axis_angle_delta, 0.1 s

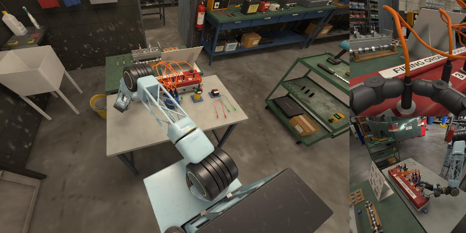R 963 21 182, 66 -75 -5, -75 -66 -1, 9, tips 0 -17 156, 30 95 176, 0 15 160, -30 95 177. Base. Camera 5 171 973, 53 -27 -81, -45 -89 0

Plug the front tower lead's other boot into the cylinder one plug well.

position: -0.7 0.8 0.3; rotation: -0.77 -0.63 -0.07 0.3; gripper: 0.9; thumb: 0.0 0.0 0.0; index: 0.0 0.0 0.0; middle: 0.0 0.0 -0.1; ring: 0.0 0.0 0.0
